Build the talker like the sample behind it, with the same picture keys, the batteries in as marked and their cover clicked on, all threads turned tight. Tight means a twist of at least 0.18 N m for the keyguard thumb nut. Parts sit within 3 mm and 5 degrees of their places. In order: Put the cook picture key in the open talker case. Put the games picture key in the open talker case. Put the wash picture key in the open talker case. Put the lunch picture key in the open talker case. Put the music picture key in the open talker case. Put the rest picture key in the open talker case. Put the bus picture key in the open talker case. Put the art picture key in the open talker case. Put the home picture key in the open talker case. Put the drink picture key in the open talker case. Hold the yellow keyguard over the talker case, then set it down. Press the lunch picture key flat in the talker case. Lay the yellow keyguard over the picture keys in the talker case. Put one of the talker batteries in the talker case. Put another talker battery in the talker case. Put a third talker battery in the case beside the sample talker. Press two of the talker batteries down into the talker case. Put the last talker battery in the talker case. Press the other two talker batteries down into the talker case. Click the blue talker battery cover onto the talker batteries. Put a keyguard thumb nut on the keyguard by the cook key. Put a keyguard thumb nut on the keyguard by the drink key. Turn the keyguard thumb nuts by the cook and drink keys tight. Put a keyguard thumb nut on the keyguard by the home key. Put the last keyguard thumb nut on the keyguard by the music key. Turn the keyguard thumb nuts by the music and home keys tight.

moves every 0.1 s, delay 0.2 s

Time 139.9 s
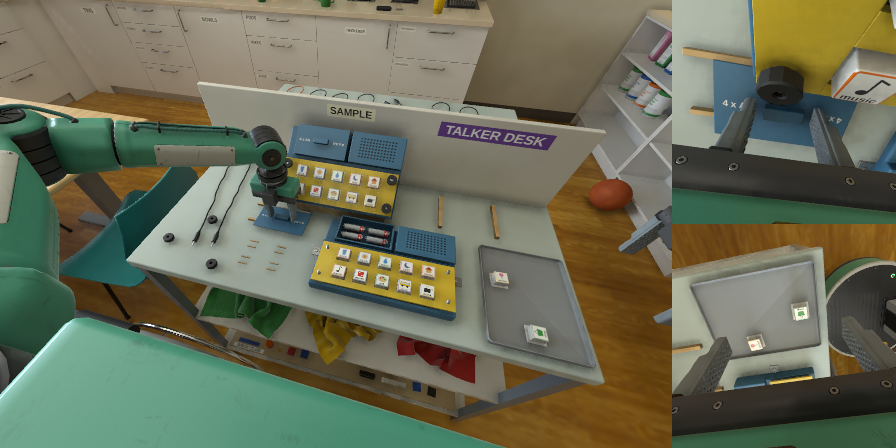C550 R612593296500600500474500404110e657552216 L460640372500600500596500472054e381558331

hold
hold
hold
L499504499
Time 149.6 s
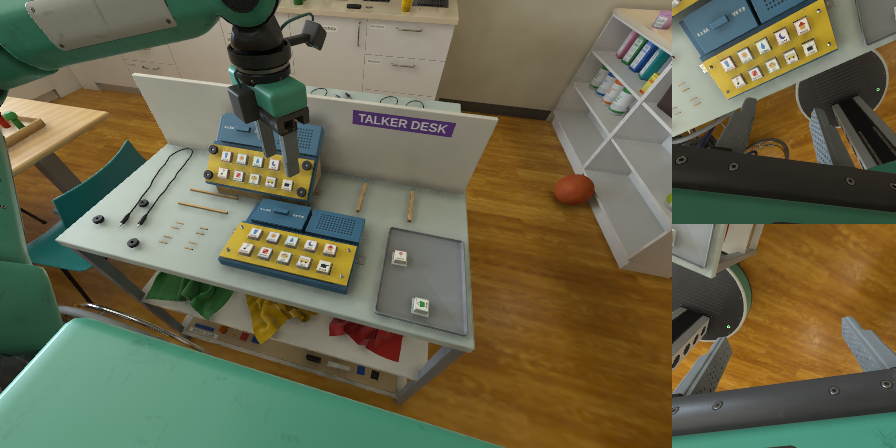C550 R612566296500600500594500533110e660547221 L474567334500600500563500423054e387529327

B500432501
B499435500
B499439500
L498499499 B500444501
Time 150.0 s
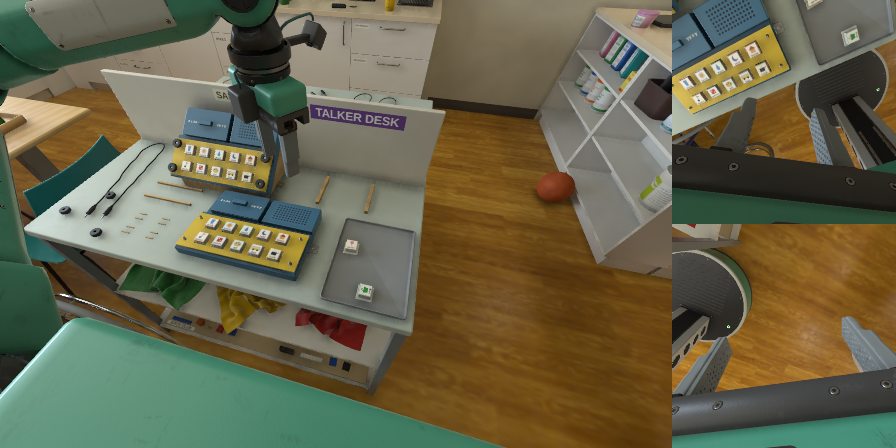C550 R612566296500600500594500533110e659547222 L474567335500600500563500423054e387529327

B500450501
B499457501
B499464500
B500472500
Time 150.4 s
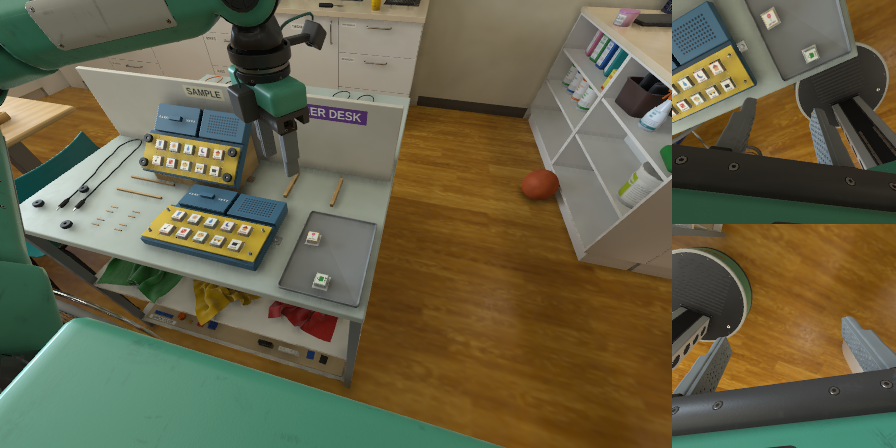C550 R611566296500600500594500533110e657547222 L474567335500600500563500423054e385529328

B500480500
B500489500
B500496501
R497498499 B502497504
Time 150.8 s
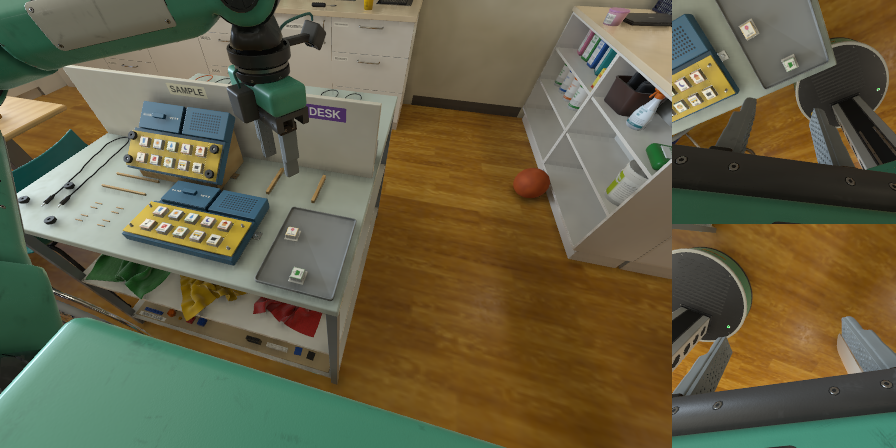C550 R611566296500600500594500533110e655547223 L474567335500600500563500423054e383529328

B504493509
B507487514
B509482519
B512477524
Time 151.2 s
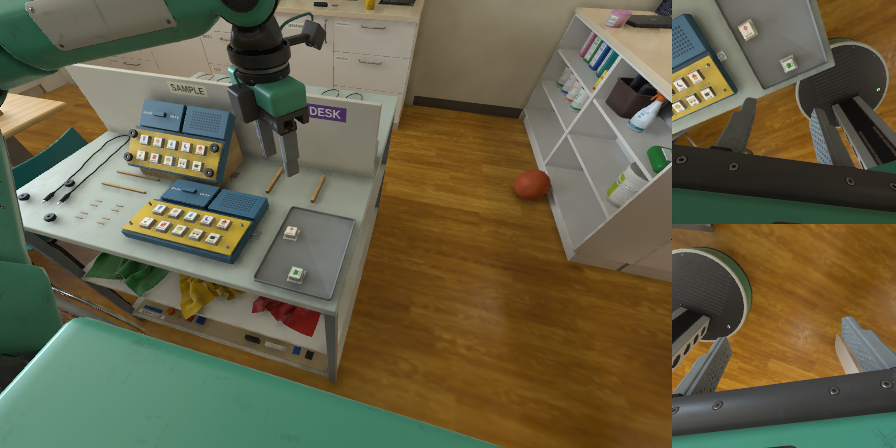C550 R612566296500600500594500533110e658547224 L475567335500600500563500423054e385529328

B515473529
B517470534
B519466539
B522462544
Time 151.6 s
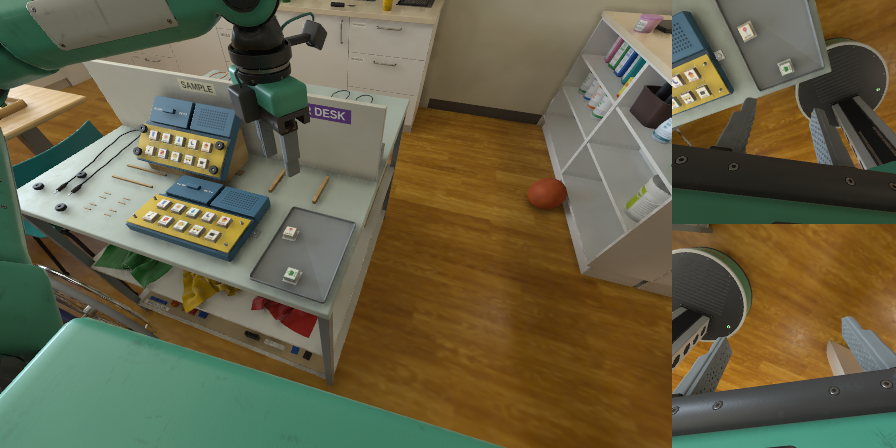C550 R612566296500600500594500533110e658547226 L475567335500600500563500423054e384529328

B525458548
B527454551
B528451555
B530448559
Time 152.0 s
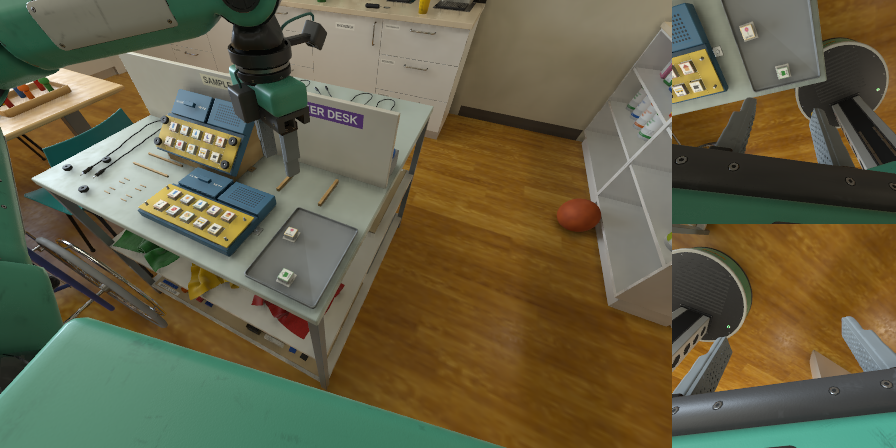C550 R612566296500600500594500533110e659547227 L475567335500600500563500423054e385529327

B532446562
B534443564
B535441567
B536439569
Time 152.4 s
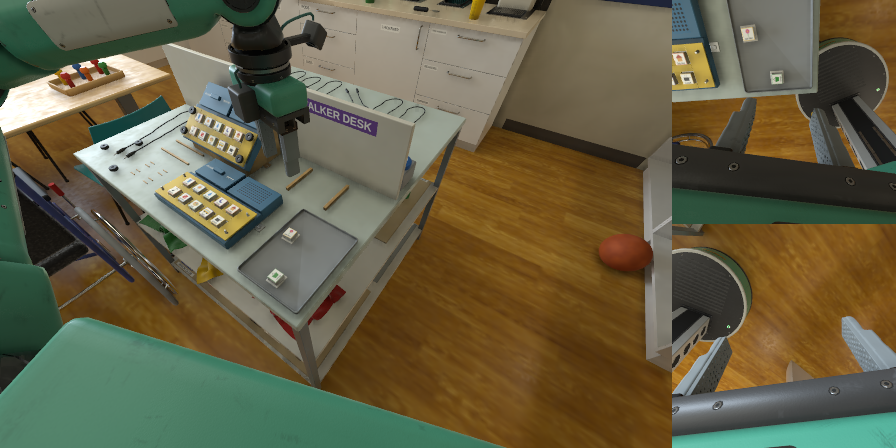C550 R612566296500600500594500533110e660547228 L475567335500600500563500423054e385529327

B537438571
B538436572
B539436573
B540435574
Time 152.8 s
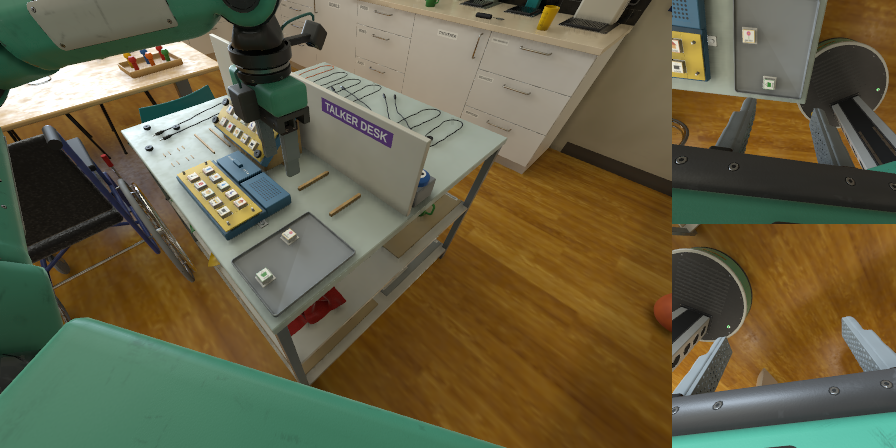C550 R612566296500600500594500533110e660547229 L475567335500600500563500423054e385529327

B540435574
B539435575
B539436574
B539436573
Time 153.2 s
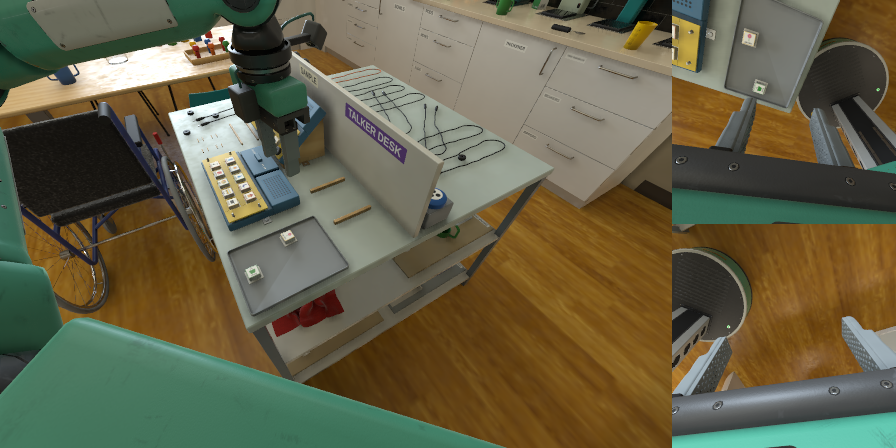C550 R612566296500600500594500533110e659547229 L475567335500600500563500423054e384529326

B538437572
B537438571
B536440568
B534442566
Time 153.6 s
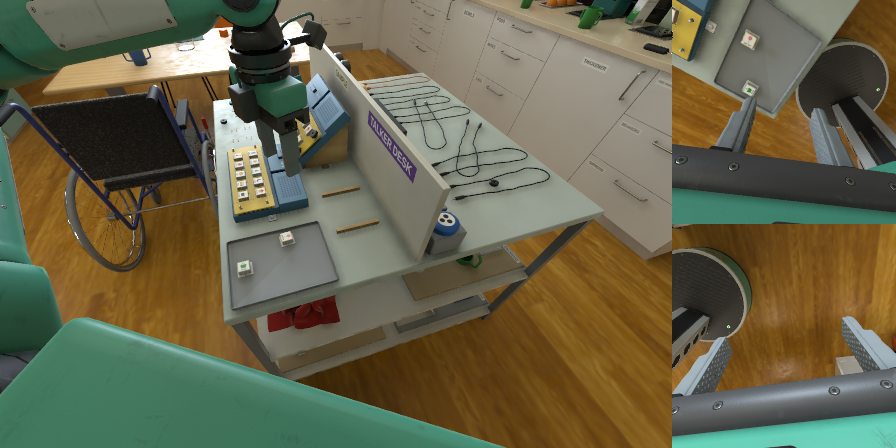C550 R612566296500600500594500533110e659547228 L475567335500600500563500423054e384529327

B533444563
B532446561
B530449558
B527453554
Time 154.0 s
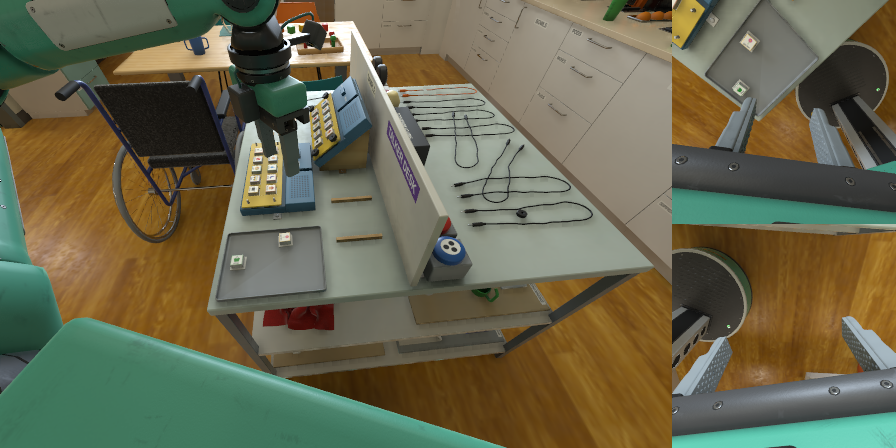C550 R612566296500600500594500533110e659547227 L474567335500600500563500423054e384529327

B525456550
B524459546
B521462542
B519467537
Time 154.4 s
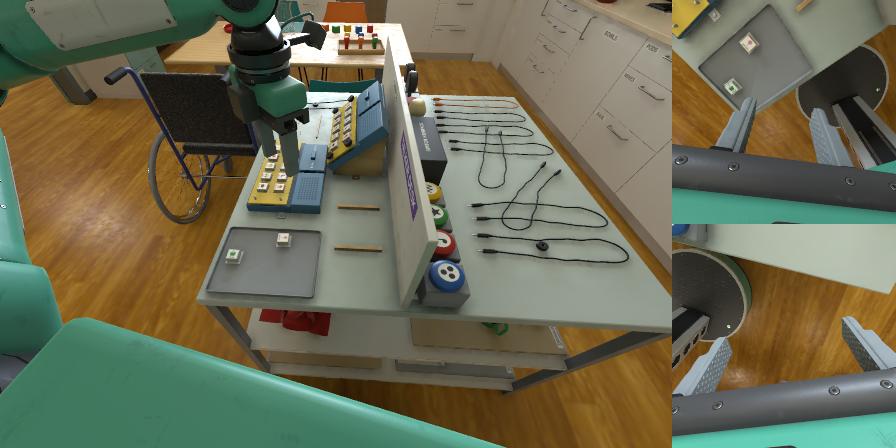C550 R611566296500600500594500533110e658547226 L474567335500600500563500423054e384529327

B516471532
B514475527
B511480523
B508485518
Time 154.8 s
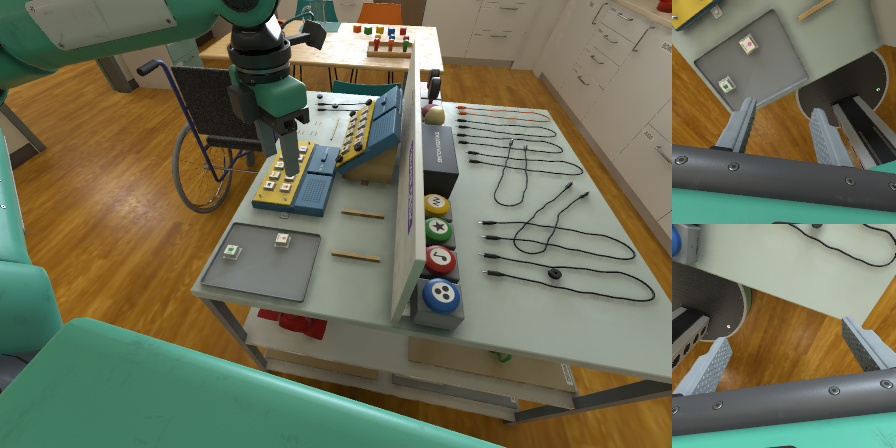C550 R611566296500600500594500533110e657547224 L474567335500600500563500423054e384529327

B506489512
B503493507
hold
hold
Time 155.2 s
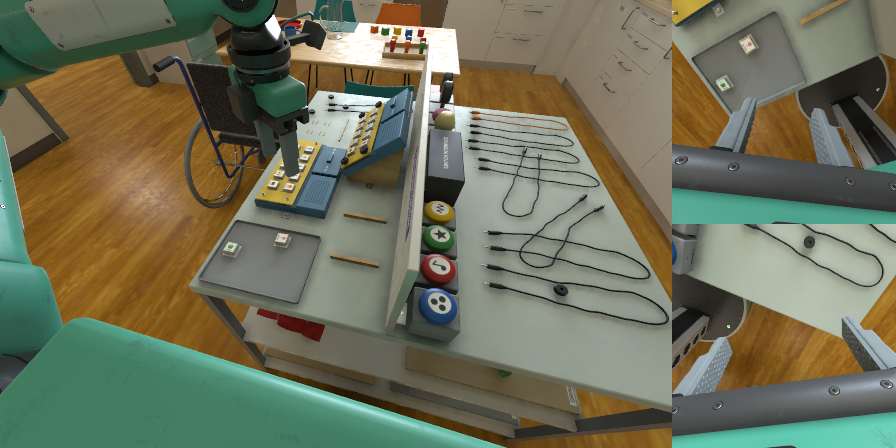C550 R611566296500600500594500533110e656547223 L474567335500600500563500423054e384529328

hold
hold
hold
hold
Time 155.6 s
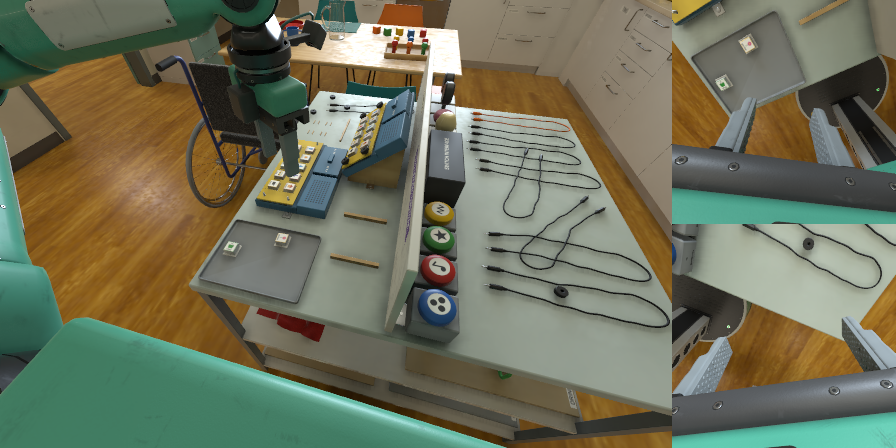C550 R612566296500600500594500533110e656547223 L475567335500600500563500423054e384529329

hold
hold
R501512503500504500460
R503527507500508500460
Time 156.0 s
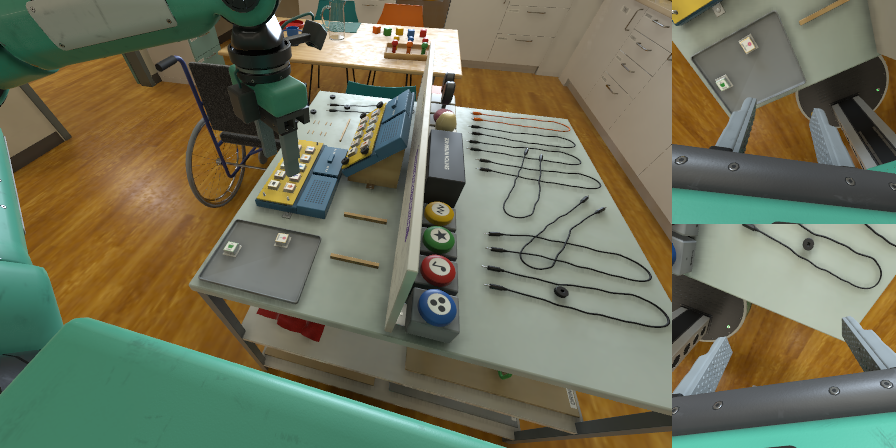C550 R612566296500600500594500533110e656547223 L475567335500600500563500423054e384529328

R505539511500511500460
R506544513500513500460
R506547513500514500468
R506547513501514500500
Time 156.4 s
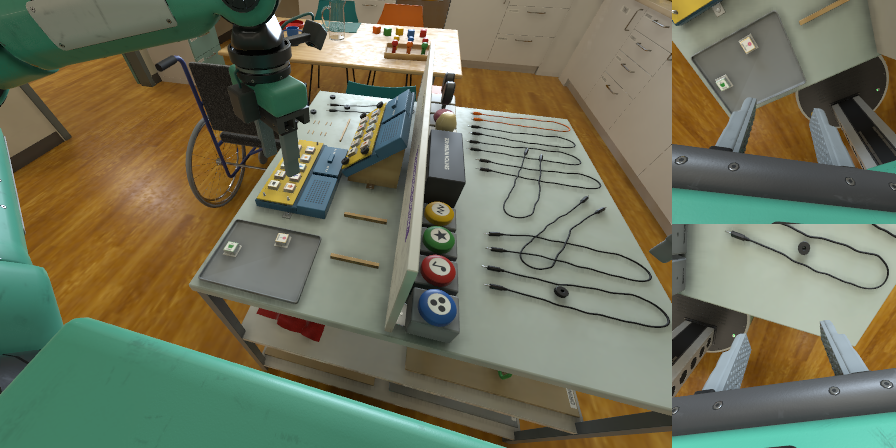C550 R614581301500600499598501518049e656551222 L475567335500600500563500423054e384529328

R506547513501514499500e500508503
R507547513501514499500
R506546514500514500500
R506547514500515500500
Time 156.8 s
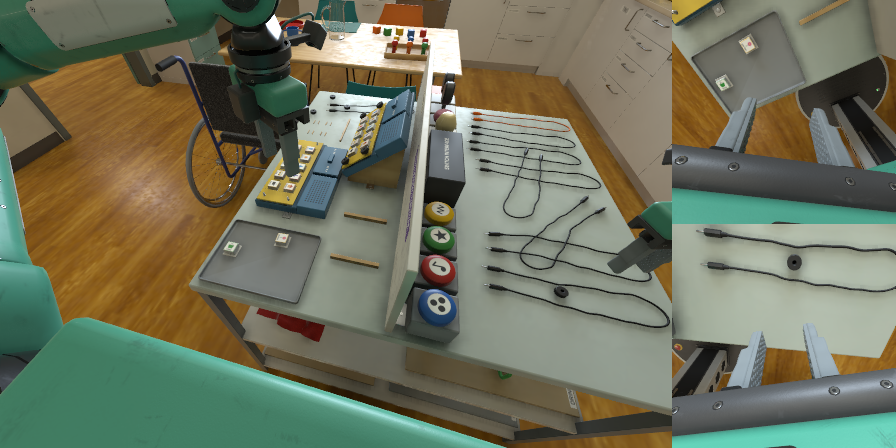C550 R617602307500600500600500497038e657555223 L475567335500600500563500423054e384529328

R506547514501514500500
R506545513501513499500
R505539511501512499500
R504532509500510500500
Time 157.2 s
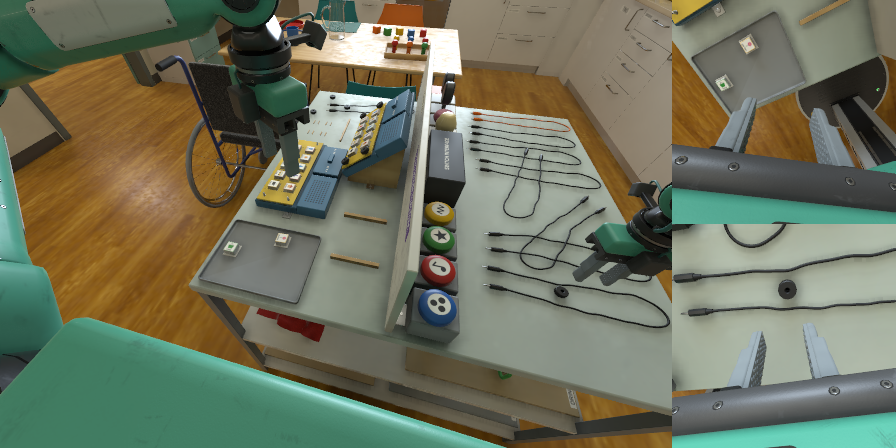C550 R620623313500600500597500477038e656561227 L475567335500600500563500423054e384529328

R503522506500507500500
R501512504501504500500
R500505501
hold
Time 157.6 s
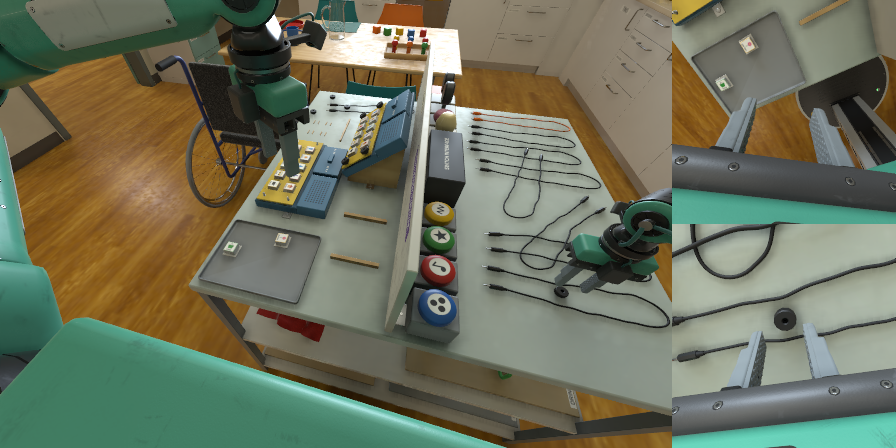C550 R622633316500600500594500466038e655564230 L475567335500600500563500423054e384529328

hold
R499498500
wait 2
R500506499e499498505
R501514499e499500505
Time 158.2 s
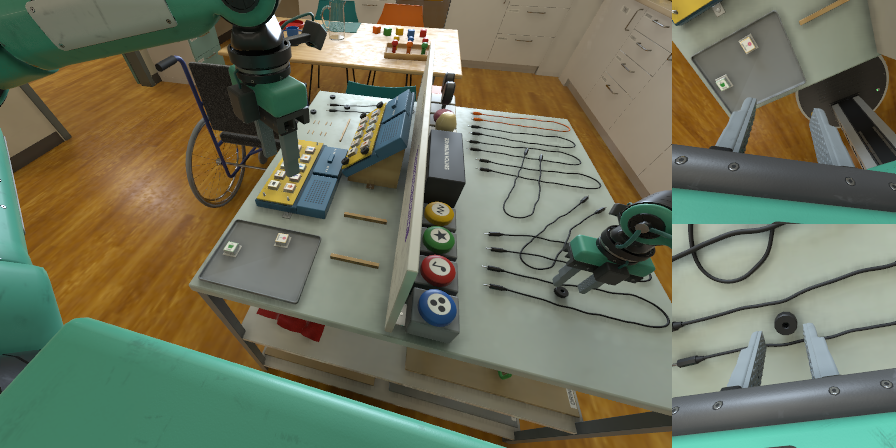C550 R622634317500600500594500466038e655565230 L475567335500600500563500423054e384529328

R501517499e499504504
R500515499
R500508499
hold
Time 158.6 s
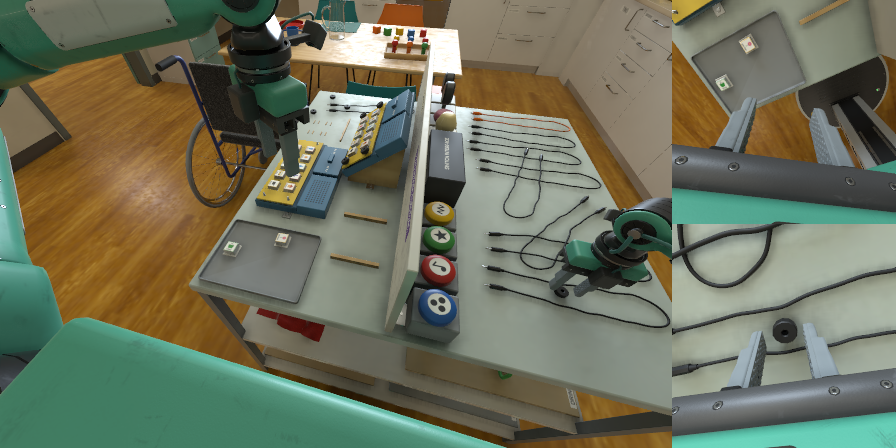C550 R622639317500600500594500466038e655565231 L475566335500600500563500423054e384529328

hold
R499499499500501500471
hold
hold
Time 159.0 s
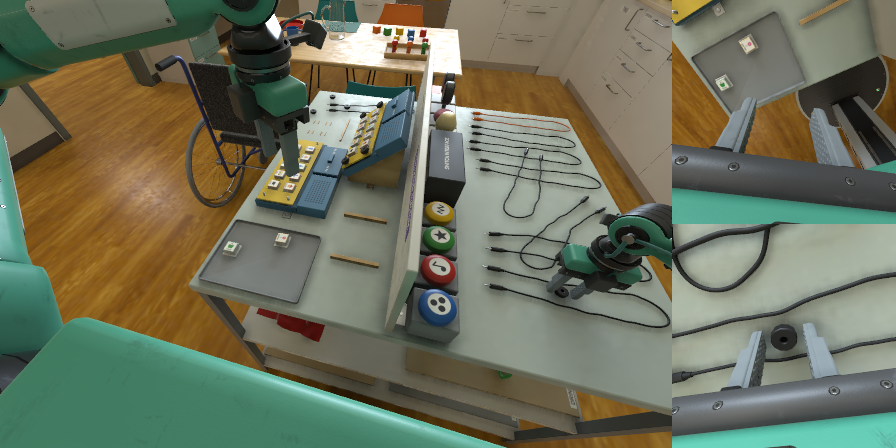C550 R622641317500600500594500466036e655565231 L475566335500600500563500423054e384529328

hold
R499497499
R499484499
R499469498500499500500
R496457493500494500500
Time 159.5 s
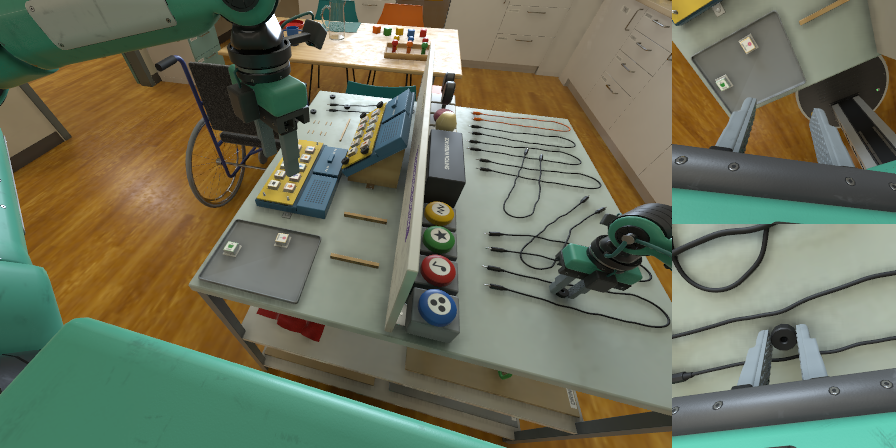C550 R622640316500600500594500465025e655565231 L475566335500600500563500423054e384529328

R493451488500489500500
R491447485500486500500
R491446483500484500500
R490447483499484500500
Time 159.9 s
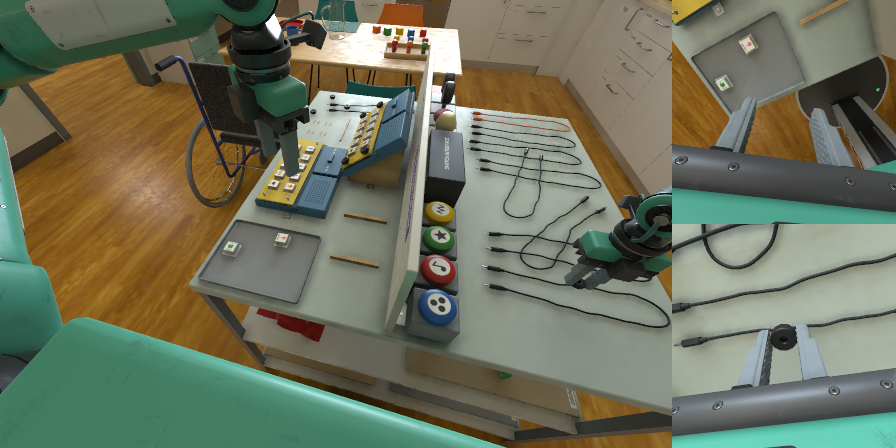C550 R620622313500600501597500476025e656560226 L475566335500600500563500423054e384529328

R490447483499484500500e500486495
R490446483500484500500e500485495
R490445482500484500500e500486496
R490446482499484500500e499486501
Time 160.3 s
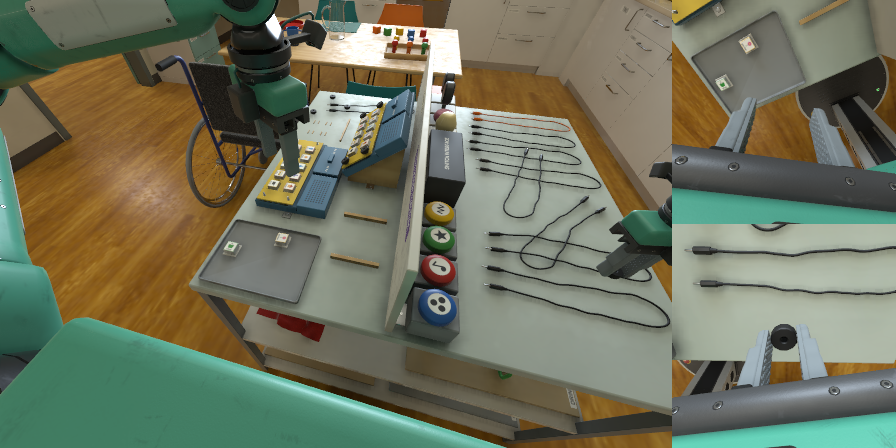C550 R616599306500600500600500499025e657554222 L475567335500600500563500423054e384529328

R490447483499484500500
R491453485500486500500
R492460487500488500500
R494471490500492500500
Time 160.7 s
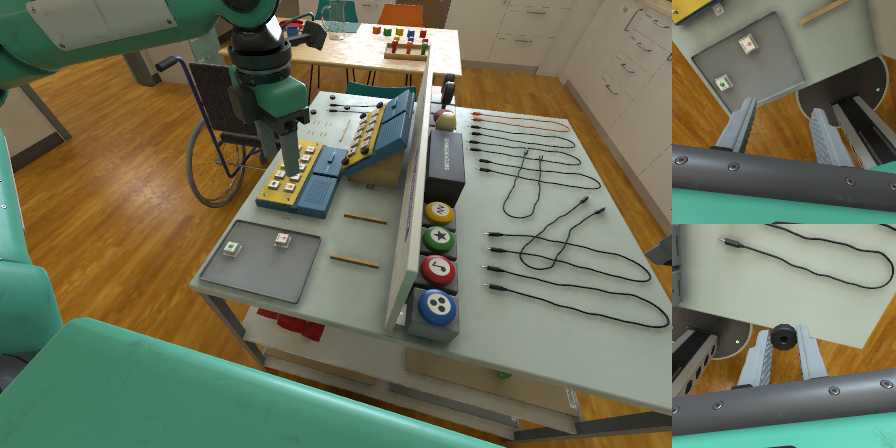C550 R612577299500600500597500522025e656549222 L475567335500600500563500423054e384529328

R496482494500495500500
R498492497
hold
hold
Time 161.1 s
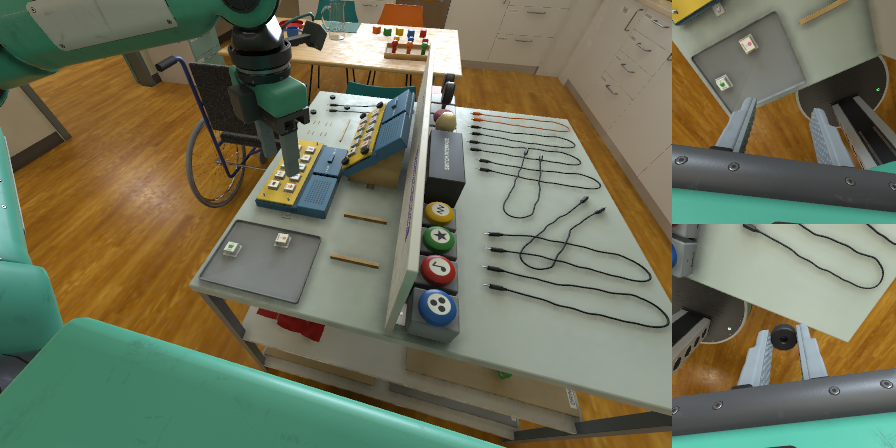C550 R610566296500600500594500533025e656547223 L475567335500600500563500423054e384529329

hold
R499499499 B499502497
B497507493
B494512488
B492517482
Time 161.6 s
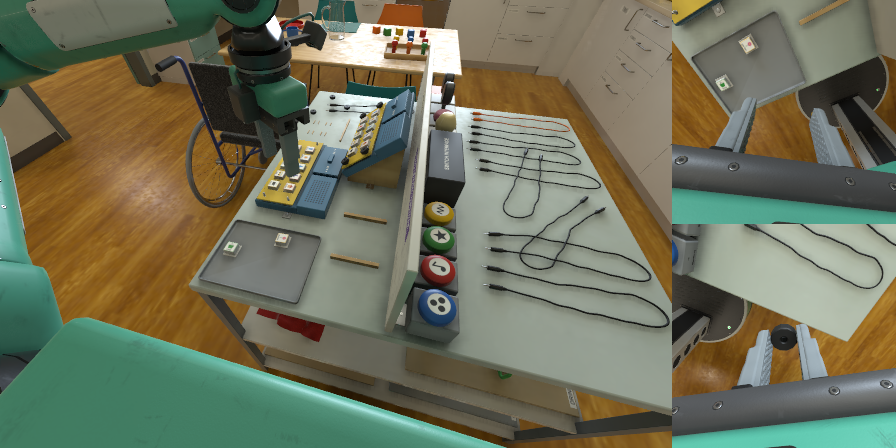C550 R610566296500600500594500533025e655547222 L474567335500600500563500423054e383529329

B490521477
B488526472
B486530467
B484535462
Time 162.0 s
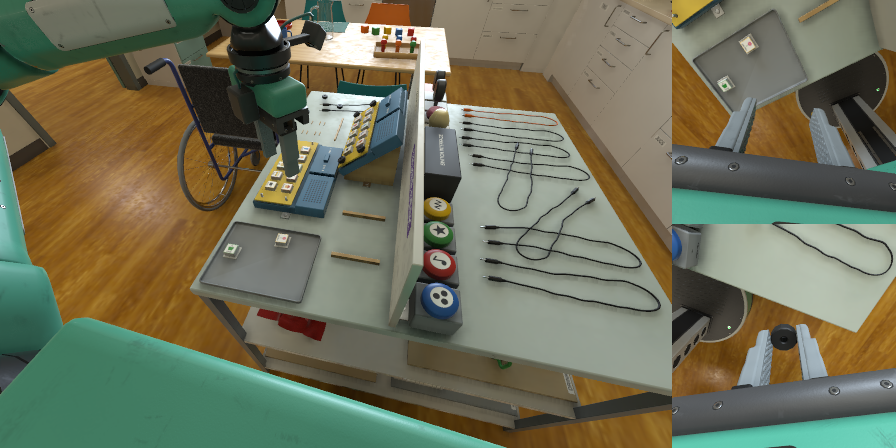C550 R610566296500600500594500533025e654547220 L474567335500600500563500423054e383529329

B482539458
B480544454
B479547450
B478551445
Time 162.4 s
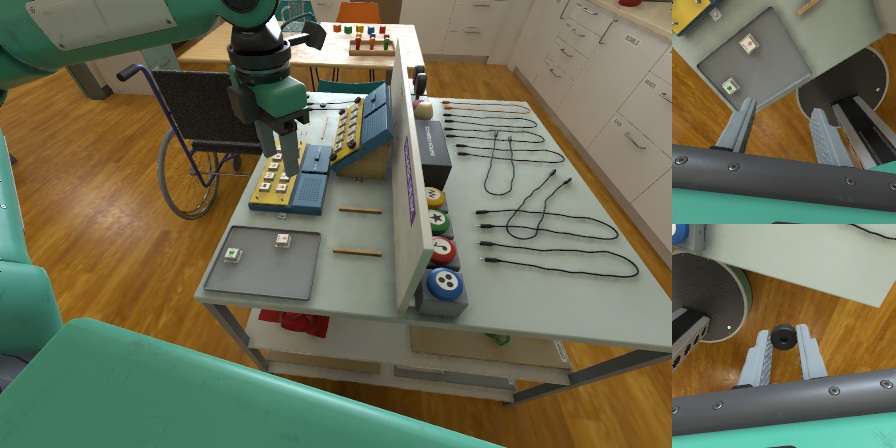C550 R610566296500600500594500533025e653547219 L474567335500600500563500423054e383529330

B477554442
B475558439
B474560436
B474563433
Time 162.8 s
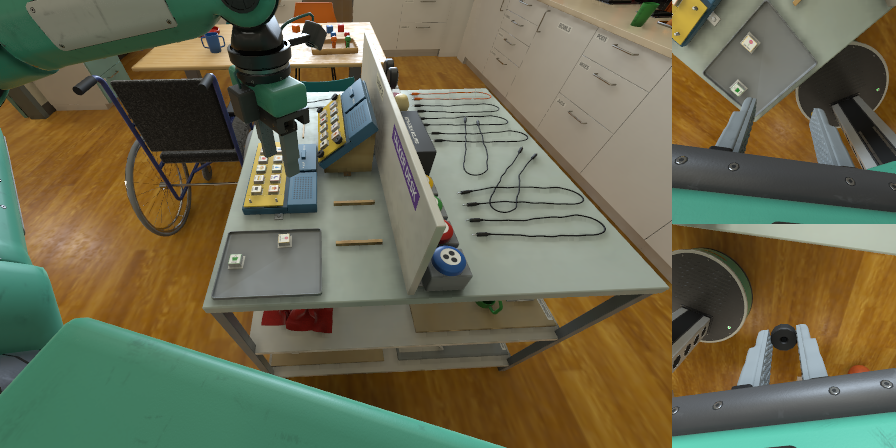C550 R610566296500600500594500533025e652547218 L474567335500600500563500423054e383529330

B473565431
B472567429
B472568428
B471569427
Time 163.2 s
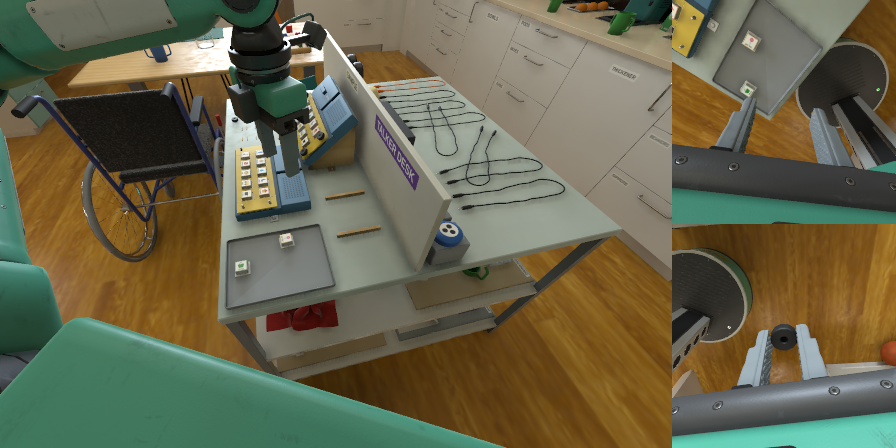C550 R610566296500600500594500533025e652547218 L474567335500600500563500423054e383529331

B471569426
B471570425
B471571425
B471570426
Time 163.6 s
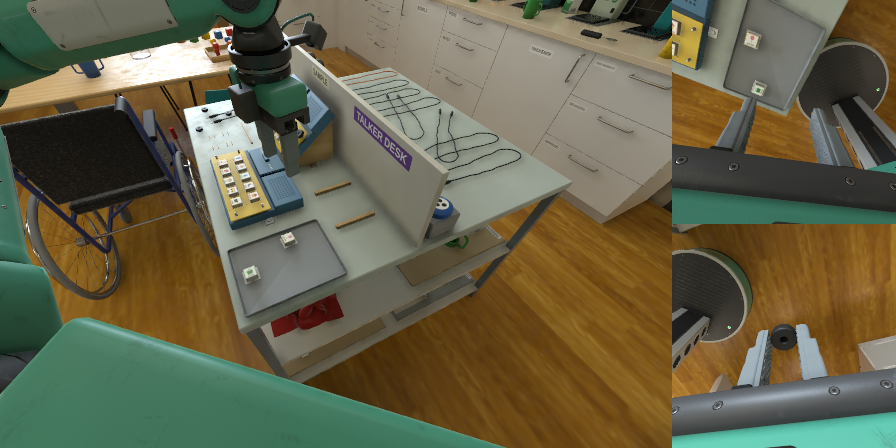C550 R611566296500600500594500533025e652547218 L475567335500600500563500423054e383529331

B471569426
B472568427
B472567429
B473565431
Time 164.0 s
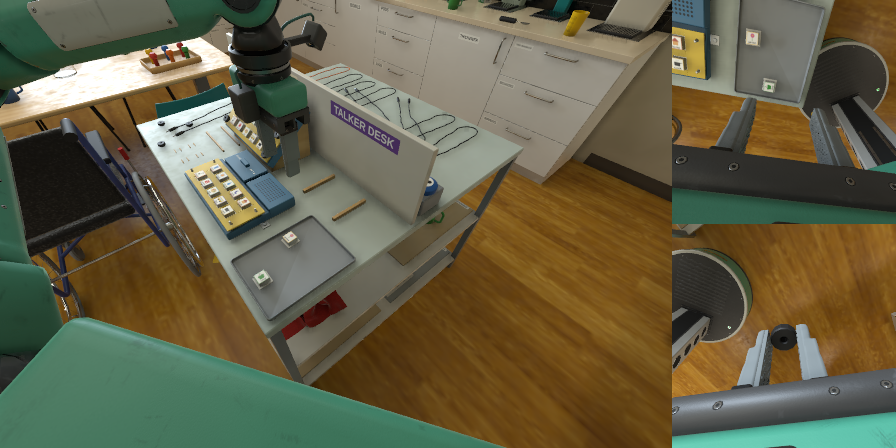C550 R611566296500600500594500533025e652547218 L475567335500600500563500423054e383529331

B473563433
B474560436
B475557439
B477555442
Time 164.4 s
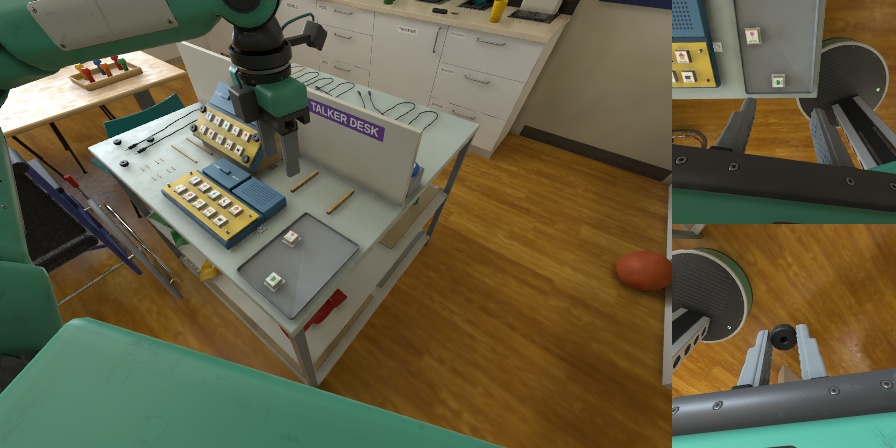C550 R611566296500600500594500533025e653547219 L475567335500600500563500423054e383529331

B478551445
B479547449
B480544453
B482540458
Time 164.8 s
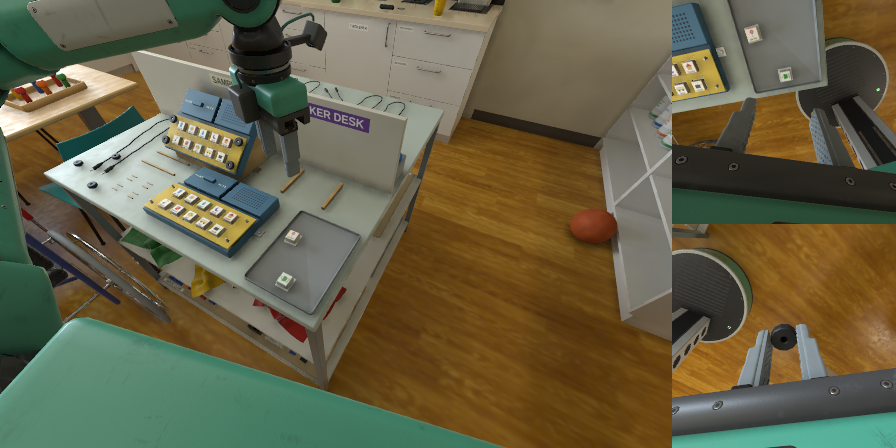C550 R611566296500600500594500533025e654547219 L475567335500600500563500423054e384529330

B484535462
B486531467
B488527471
B490522476
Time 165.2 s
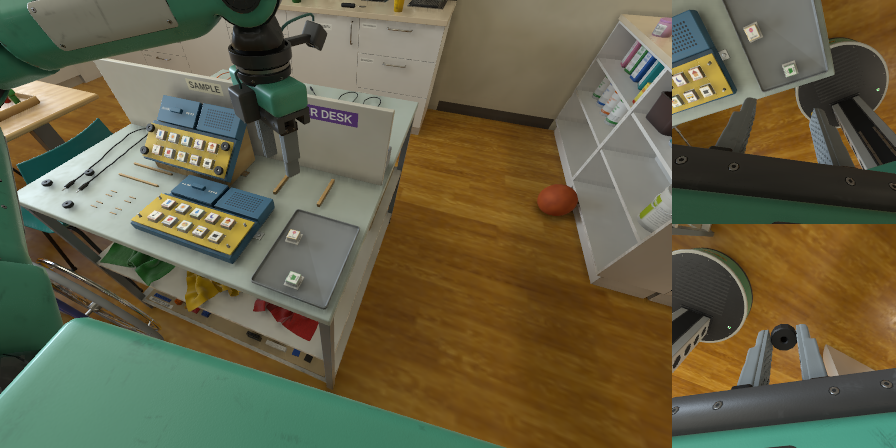C550 R611566296500600500594500533025e655547221 L475567335500600500563500423054e384529330

B492516482
B494511487
B497507492
B499504497
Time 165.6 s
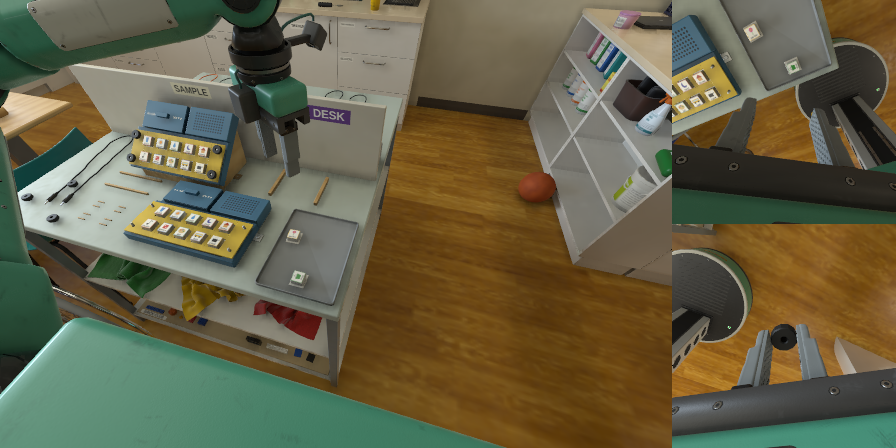C550 R611566296500600500594500533025e656547222 L475567335500600500563500423054e384529329

B500506500
B500513501
B500522500
B500530500
